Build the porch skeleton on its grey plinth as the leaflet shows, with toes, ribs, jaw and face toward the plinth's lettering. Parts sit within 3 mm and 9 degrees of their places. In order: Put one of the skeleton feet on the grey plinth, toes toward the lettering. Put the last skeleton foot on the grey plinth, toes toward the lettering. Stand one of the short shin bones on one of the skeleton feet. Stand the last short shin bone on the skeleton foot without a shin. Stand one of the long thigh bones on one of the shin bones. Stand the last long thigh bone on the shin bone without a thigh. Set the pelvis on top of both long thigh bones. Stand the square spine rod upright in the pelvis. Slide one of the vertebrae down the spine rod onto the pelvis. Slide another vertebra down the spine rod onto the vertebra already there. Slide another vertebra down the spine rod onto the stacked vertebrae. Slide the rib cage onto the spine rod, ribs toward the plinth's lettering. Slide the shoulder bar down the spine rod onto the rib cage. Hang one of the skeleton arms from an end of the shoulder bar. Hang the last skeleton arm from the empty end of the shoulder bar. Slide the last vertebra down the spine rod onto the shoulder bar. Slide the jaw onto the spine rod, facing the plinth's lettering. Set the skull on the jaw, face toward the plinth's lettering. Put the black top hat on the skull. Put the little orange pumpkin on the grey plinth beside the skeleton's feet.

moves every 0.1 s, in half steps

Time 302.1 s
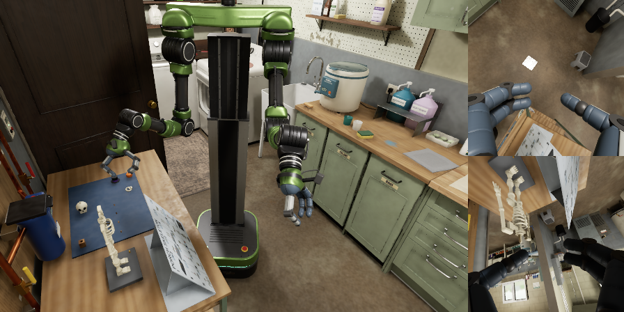C534 R392666459526565429597480516048t500467629i512532631m488532631e433665566 L548639378528585455445476420040t500529629i512472631m488472630e545631496

R449606620520572441500
R449606622520574443500
R449606622520578445500
R449606620520580447500
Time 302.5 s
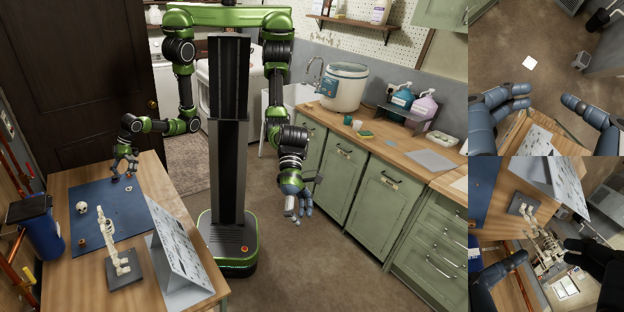C534 R383683478516565426582449473048t500467629i512532631m488532631e441665577 L548639378528585455445476420040t500529629i512472631m488472630e545631496

R449606620520584449500
R448606618520586451500
R450606618520588455500
R450606618520588457500
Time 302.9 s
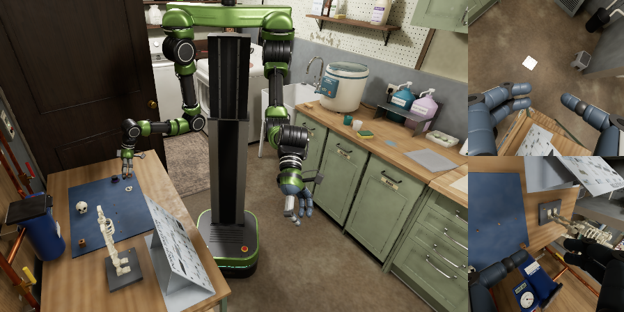C534 R374701498500571430542436435048t500467629i512532631m488532631e446665581 L548639377528585455445476420040t500529629i512472631m488472630e545631496

R450604618522590459500
R448604618525590461500
R448604618527590463500
R448604616529590465500
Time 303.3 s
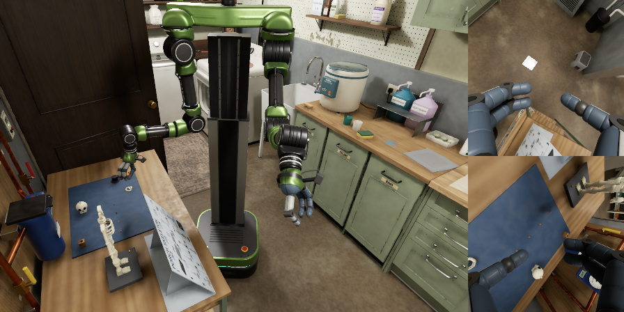C534 R365719517484581444489442419048t500467629i512532631m488532631e447665579 L548639378528585455445476420040t500529629i512472631m488472630e545631496

R448604616531590467500
R446604616535588467500
R446604616539586464500
R446602612543584460500
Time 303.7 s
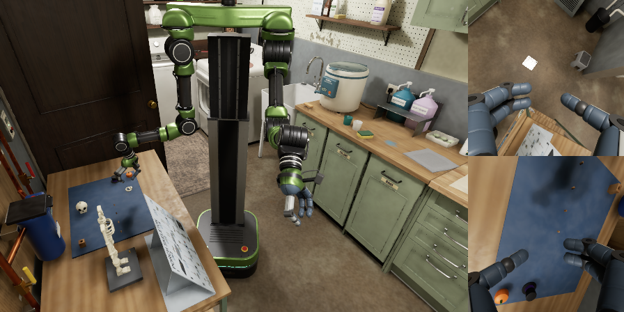C534 R356738537480593471439465429048t500467629i512532631m488532631e438665573 L548639377528585455445476420040t500529629i512472631m488472630e545631496

R450600602542574458500
R455594588540560458500
R468576563533542467500
R482556541523526475500
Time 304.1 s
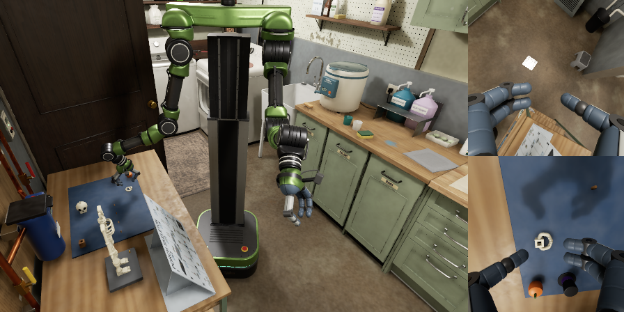C534 R349753551495600496414494449048t500467629i512532631m488532631e415663566 L547639377528585455445476420040t500529629i512472631m488472630e545631496

R495534520
hold
R504504504502502498500
R502498502
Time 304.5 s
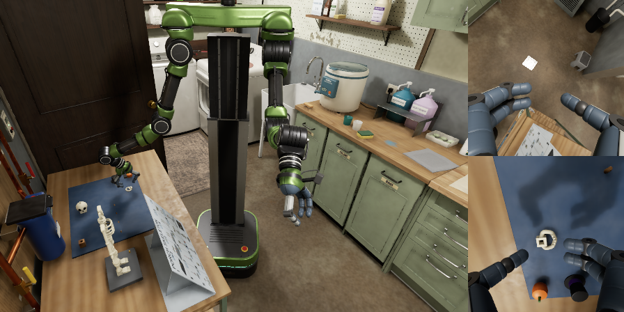C534 R348756553500600500412500452048t500467629i512532631m488532631e407660565 L548639378528585455445476420040t500529629i512472631m488472630e545631496

hold
hold
R500504502
R502510502
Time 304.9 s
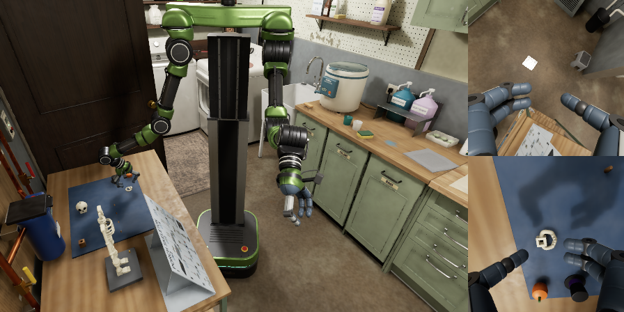C534 R348757553500600500412500452048t500467629i512532631m488532631e406660564 L547639378528585455445476420040t500529629i512472631m488472630e545631496

R502522502
R502532502
R502538502498498500500
R500538502t500504500i500496500m500496500
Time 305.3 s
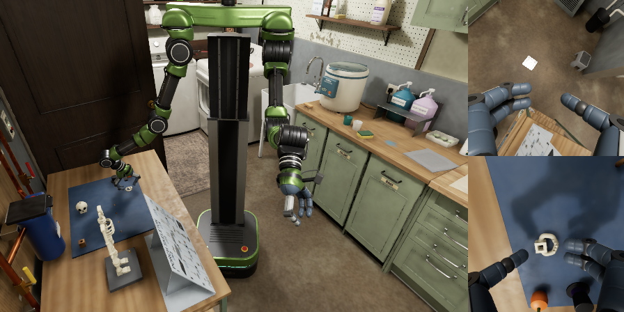C534 R348762553500600500412500452048t500467629i512532631m488532631e403658563 L548639378528585455445476420040t500529629i512472631m488472630e545631496

R500532502t500512500i500488500m500488500
R500524502t500512500
Rt500503500i500498500m500498500
Rt500502499i500498499m500498499
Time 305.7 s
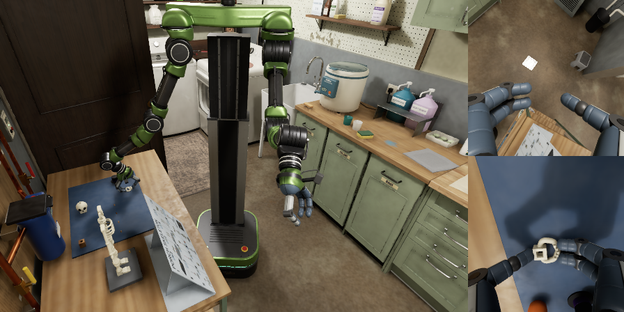C534 R348766553500600500413500452032t500475629i512524631m488524631e398656562 L548639377528585455445476420040t500529629i512472631m488472630e545631496

Rt500505497i500496498m500496498
Rt500508496i500493497m500493497
hold
hold
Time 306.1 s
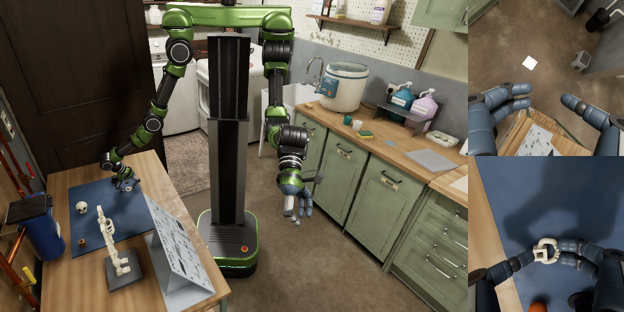C534 R348766553500600499413500452029t500477628i512523630m488523630e398656562 L548639377528585455445476420040t500529629i512472631m488472630e545631496

Rm500494498
hold
R502494500t500507498
R502484500
R502472502
R502462502
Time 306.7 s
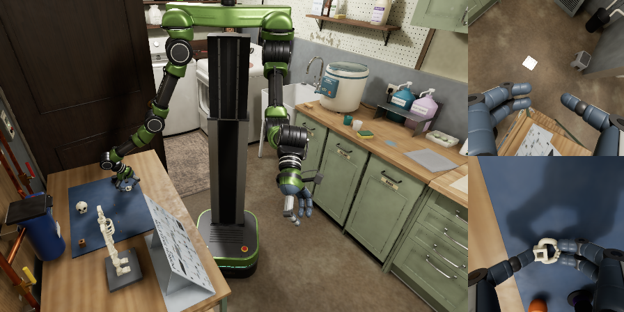C534 R348764553500600500413500451029t500477628i512524630m488523631e400657563 L547639377528585455445476420040t500529629i512472631m488472630e545631496

R502462502
R502468502
R502480502
hold
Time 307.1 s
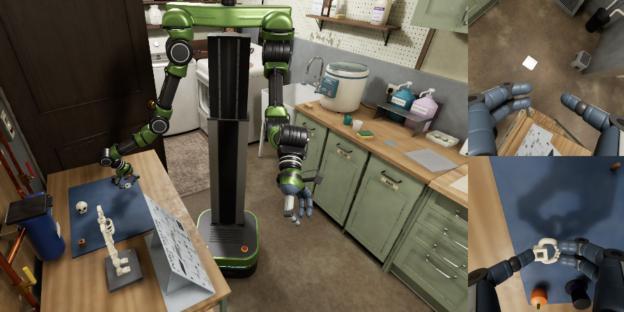C534 R348759553500600500413500452029t500477628i512524630m488523631e405659564 L548639378528585455445476420040t500529629i512472631m488472630e545631496

hold
hold
hold
hold
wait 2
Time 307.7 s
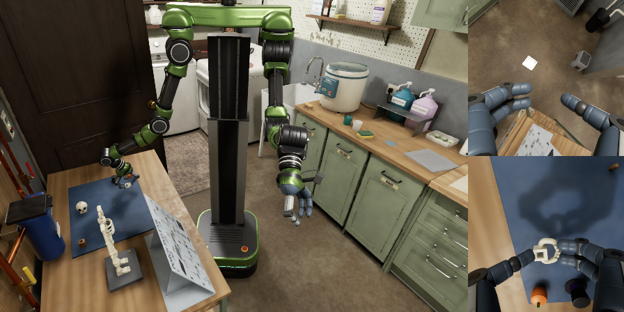C534 R348759553500600500413500452029t500477628i512524630m488523631e405659564 L548639378528585455445476420040t500529629i512472631m488472630e545631496

R504498500
hold
hold
R504498500
hold
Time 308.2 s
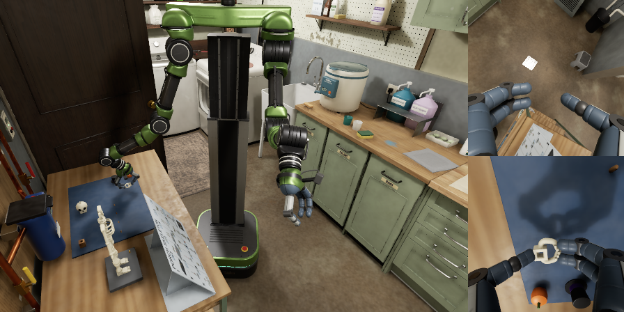C534 R348759552500600500413500452029t500477628i512524630m488523631e405659564 L547639377528585455445476420040t500529629i512472631m488472630e545631496

hold
hold
R504494500498498506500
R506486492494494512500
R513464473487480525500
